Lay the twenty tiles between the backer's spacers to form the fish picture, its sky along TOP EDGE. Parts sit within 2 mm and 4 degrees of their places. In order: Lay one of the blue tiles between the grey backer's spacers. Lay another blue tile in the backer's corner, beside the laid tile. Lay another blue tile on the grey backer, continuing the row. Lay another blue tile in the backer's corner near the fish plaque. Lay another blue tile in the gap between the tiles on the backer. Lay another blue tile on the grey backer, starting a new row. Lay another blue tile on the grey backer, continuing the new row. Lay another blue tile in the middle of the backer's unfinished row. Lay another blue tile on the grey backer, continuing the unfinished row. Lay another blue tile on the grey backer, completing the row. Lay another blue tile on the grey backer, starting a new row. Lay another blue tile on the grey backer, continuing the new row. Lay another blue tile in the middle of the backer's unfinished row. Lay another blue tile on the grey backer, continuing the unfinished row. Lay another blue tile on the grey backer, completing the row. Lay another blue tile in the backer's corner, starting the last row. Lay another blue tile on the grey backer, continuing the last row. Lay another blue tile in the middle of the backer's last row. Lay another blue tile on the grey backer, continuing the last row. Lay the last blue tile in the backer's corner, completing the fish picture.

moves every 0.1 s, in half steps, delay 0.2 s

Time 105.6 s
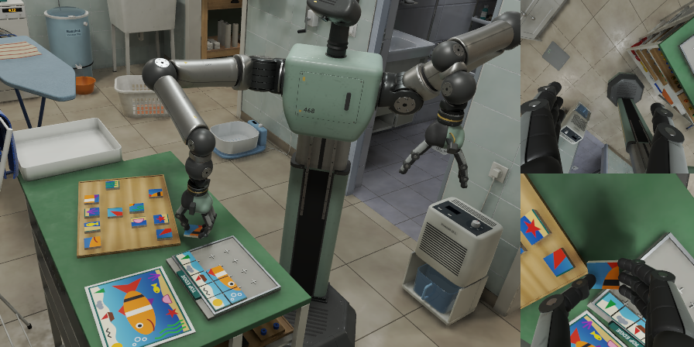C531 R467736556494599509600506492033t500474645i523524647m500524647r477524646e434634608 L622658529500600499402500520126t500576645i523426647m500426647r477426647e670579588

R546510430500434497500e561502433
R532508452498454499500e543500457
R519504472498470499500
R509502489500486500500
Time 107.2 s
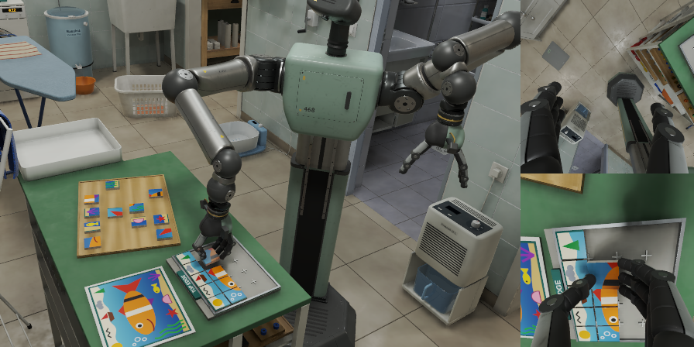C531 R480740535491599506583504556033t500474645i523524647m500524647r477524646e452633586 L622658529500600500402500520126t500576645i523426647m500426647r477426647e670579588

R502510501
R502520501499502502500
R500518500
R500512500
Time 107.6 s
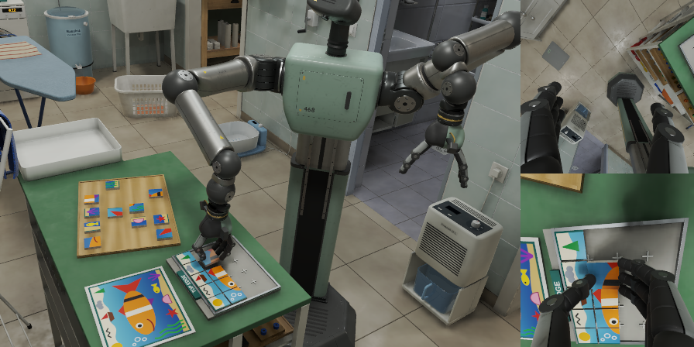C531 R480741535491599506583505555033t500474645i523524647m500524647r477524646e452634586 L622658529500600499402500520126t500576645i523426647m500426647r477426647e670579588

R498506499
R498502499
R500500497
Rt500511497i500494499m500494499r500496500
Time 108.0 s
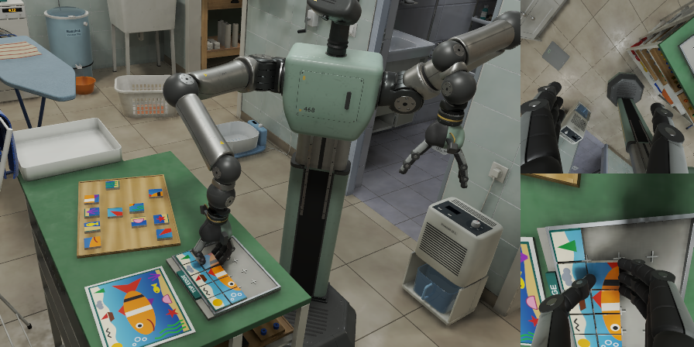C531 R480744535490599506584505555033t500474645i523524647m500524647r477524646e453636585 L622658529500600500402500520126t500576645i523426647m500426647r477426647e670579588

R500498500t500504499i500498500m500498500r500498500
Rt500499500i500501500m500501500r500500499
Rr500500499
Rt500498500i500501500m500501500r500501500
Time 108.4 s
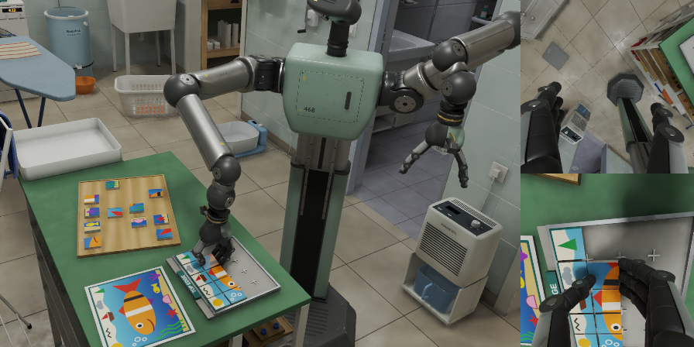C531 R480744534490599506584505555033t500474645i523525647m500525647r477525647e453636584 L622658529500600499402500520126t500576645i523426647m500426647r477426647e670579588

Ri500501500m500501500r500501500
Rt500497500i500503500m500502500r500502500
Rt500498500m500502500r500502500
hold
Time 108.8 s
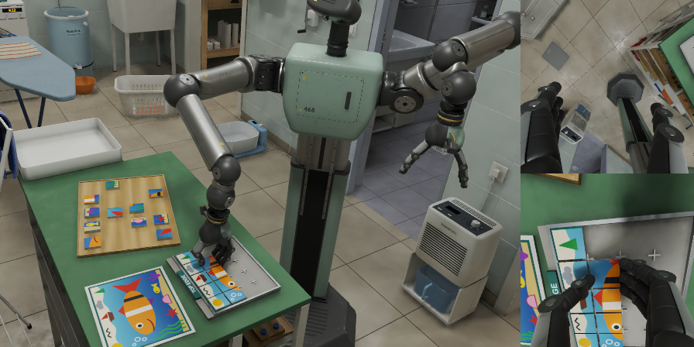C531 R480744534490599506584505555036t500472645i523526647m500526647r477526646e453636584 L622658529500600500402500520126t500576645i523426647m500426647r477426647e670579588

hold
hold
R500486503
R498474503500498500500
R485468513500492500500
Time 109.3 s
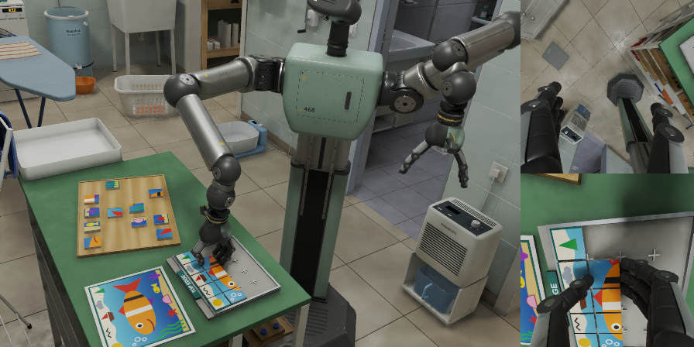C531 R480744534490599506584505555039t500471645i523528647m500527647r477527646e453636584 L622658529500600500402500520126t500576645i523426647m500426647r477426647e670579588

R466468527498486499500
R442472543497476500500
R421478558496466499500e441476571
R404488570497460498500
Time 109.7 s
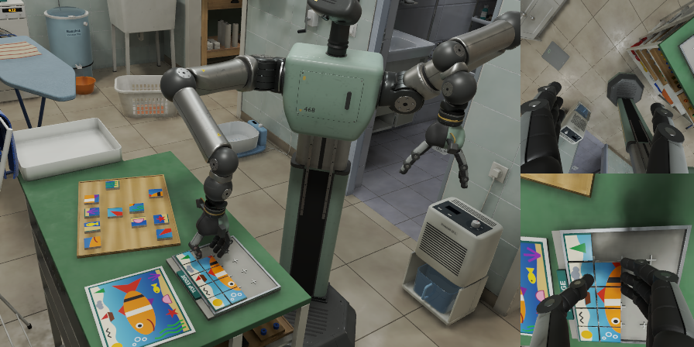C531 R478739536490599505581505558039t500471645i523528647m500527647r477527646e449632589 L622658529500600500402500520126t500576645i523426647m500426647r477426647e670579588

R397496575497456498500
R399500576497456498500e431522619
R397498575496456499500
R396498576496456499500e454534629
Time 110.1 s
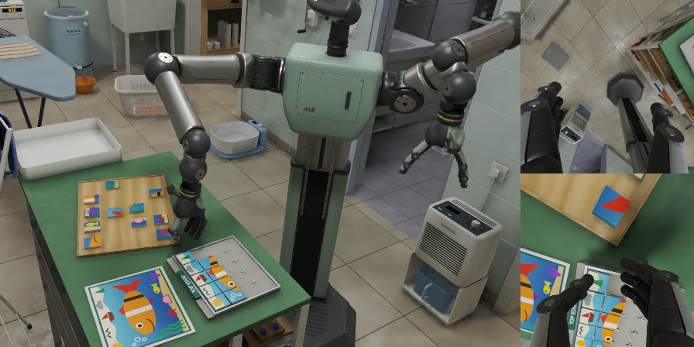C531 R457736550490600499560507580039t500471645i523528647m500527647r477527646e434629609 L622658529500600500402500520126t500576645i523426647m500426647r477426647e670579588

R399498576497454498500e468536624
R399498576497454498500
R394498575497454498500
R397502575497456498500
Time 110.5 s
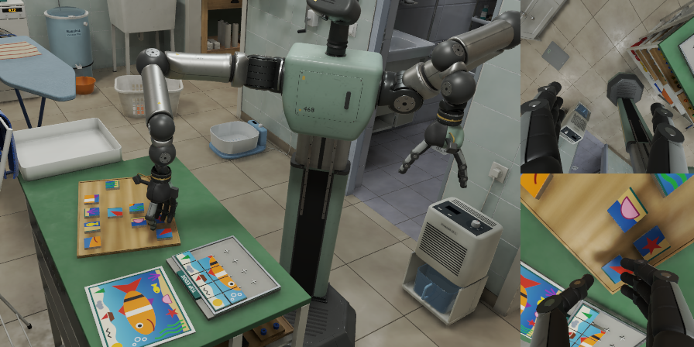C531 R437736564493600493535509593039t500471645i523528647m500527647r477527646e423636638 L621658529500600500402500520126t500576645i523426647m500426647r477426647e670579588

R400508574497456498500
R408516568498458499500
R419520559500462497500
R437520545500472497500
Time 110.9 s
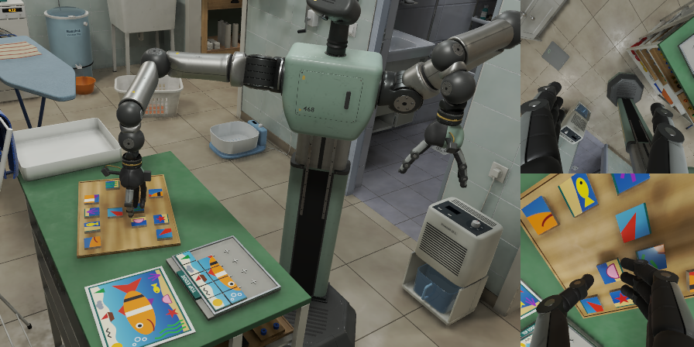C531 R411737583499599489498511599039t500471645i523528647m500527647r477527646e422643660 L621658530500600499402500520126t500576645i523426647m500426647r477426647e670579588

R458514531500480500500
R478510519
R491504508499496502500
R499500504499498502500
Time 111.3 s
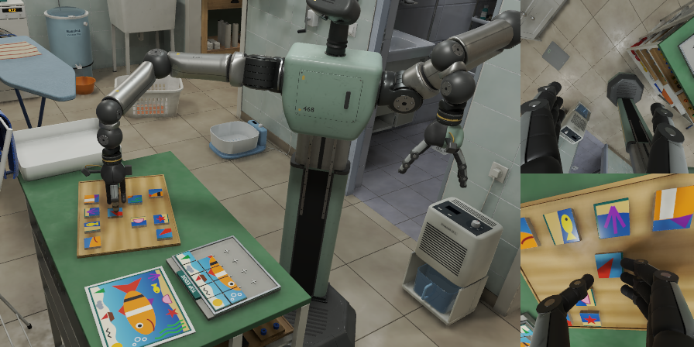C531 R396741593503599489476512596039t500471645i523528647m500527647r477527646e423645664 L621658529500600500402500520126t500576645i523426647m500426647r477426647e670579588

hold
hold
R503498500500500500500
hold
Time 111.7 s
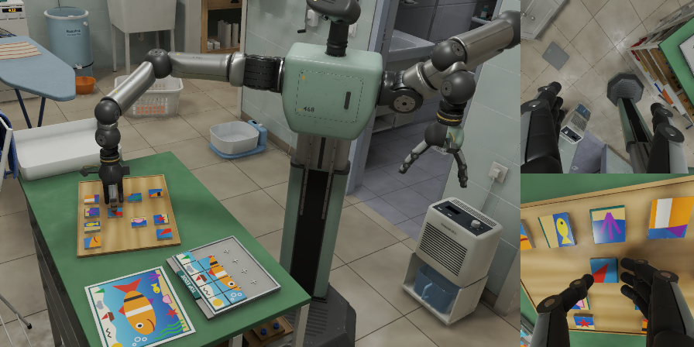C531 R395742594503599488474512596039t500471645i523528647m500527647r477527646e423645665 L621658530500600499402500520126t500576645i523426647m500426647r477426647e670579588

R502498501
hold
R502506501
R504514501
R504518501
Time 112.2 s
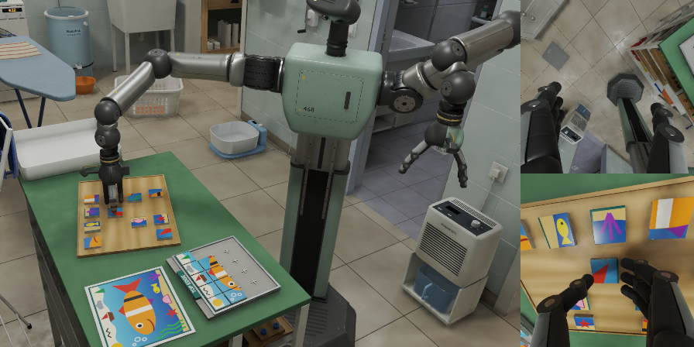C531 R395742594503599488474512596039t500471645i523528647m500527647r477527646e423645664 L621658529500600500402500520126t500576645i523426647m500426647r477426647e670579588

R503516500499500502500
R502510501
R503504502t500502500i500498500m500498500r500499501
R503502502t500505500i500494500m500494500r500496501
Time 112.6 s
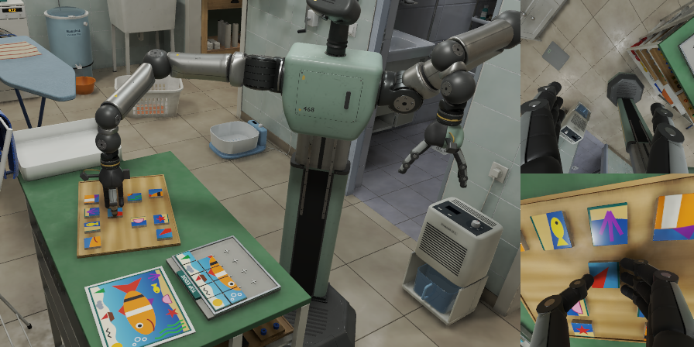C531 R395746593503599488474512596039t500471645i523528647m500527647r477527646e423645663 L621658529500600499402500520126t500576645i523426647m500426647r477426647e670579588

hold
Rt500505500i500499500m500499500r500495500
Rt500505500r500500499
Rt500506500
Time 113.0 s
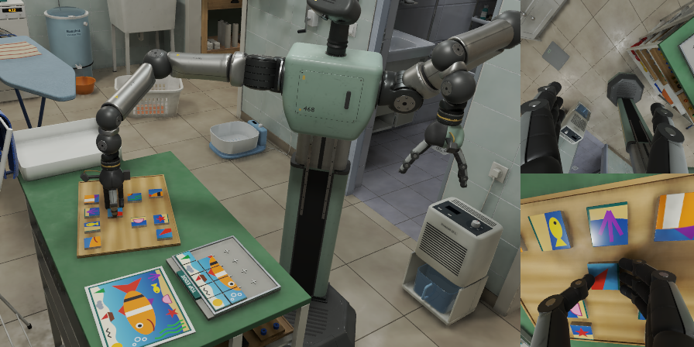C531 R395747593502599488474512596035t500473645i523525647m500525647r477526647e423645663 L622658530500600499402500520126t500576645i523426647m500426647r477426647e670579588

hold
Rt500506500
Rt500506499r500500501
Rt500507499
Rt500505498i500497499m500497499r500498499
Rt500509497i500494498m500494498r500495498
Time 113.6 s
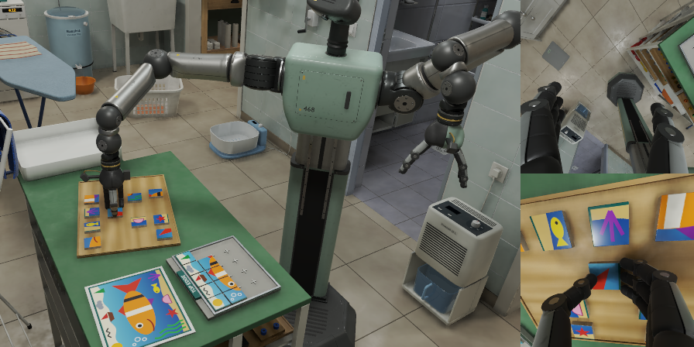C531 R395747593502599487474513596034t500476646i523527647m500527647r477528647e423645663 L622658530500600499402500520126t500576645i523426647m500426647r477426647e670579588

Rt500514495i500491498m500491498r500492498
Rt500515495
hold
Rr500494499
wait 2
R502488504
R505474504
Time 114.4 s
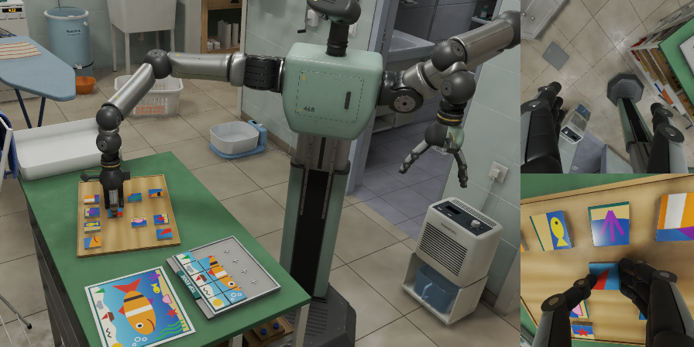C531 R395747593502599487474513596033t500476645i523526647m500526647r477527646e423645663 L621658529500600499402500520126t500576645i523426647m500426647r477426647e670579588

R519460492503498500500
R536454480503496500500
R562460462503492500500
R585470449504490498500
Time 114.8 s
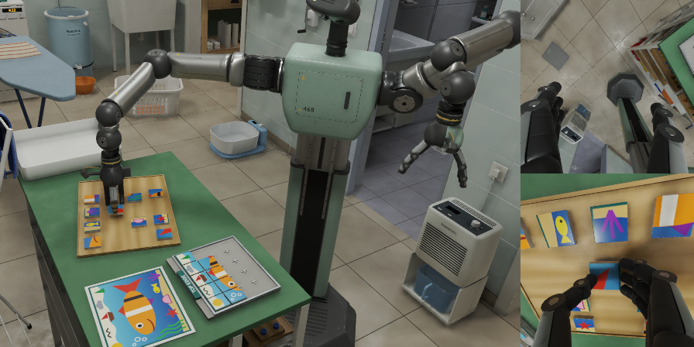C531 R395744593503599488474512596033t500476645i523526647m500526647r477527646e423645664 L621658529500600500402500520126t500576645i523426647m500426647r477426647e670579588

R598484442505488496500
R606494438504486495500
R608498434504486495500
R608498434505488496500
